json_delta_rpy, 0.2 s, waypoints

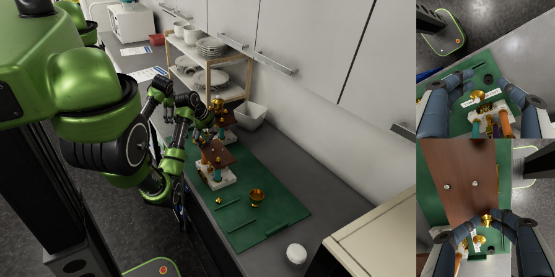R 460 142 1162, -1 1 -100, -100 3 1, 15, tips 0 -16 145, 12 16 146, -12 16 147. L 402 421 1142, 0 0 -100, 55 84 0, 39, tips 0 28 145, 12 -28 147, -12 -28 146. Base. Camera 82 -623 1856, 36 70 -62, 89 -46 -1

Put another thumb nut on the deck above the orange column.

{"right": {"position": {"x": 0.2, "y": -0.1, "z": -0.2}, "grip": 0.13, "thumb": {"thumb_x": 0.0, "thumb_y": -2.1, "thumb_z": 0.0}, "index": {"index_x": 0.0, "index_y": 2.1, "index_z": 0.0}, "middle": {"middle_x": 0.0, "middle_y": 1.2, "middle_z": 0.0}}, "left": {"position": {"x": -0.1, "y": 0.3, "z": 0.0}, "thumb": {"thumb_x": 0.0, "thumb_y": 0.1, "thumb_z": 0.0}, "index": {"index_x": 0.0, "index_y": -0.1, "index_z": -0.1}, "middle": {"middle_x": 0.0, "middle_y": 0.1, "middle_z": -0.2}}}
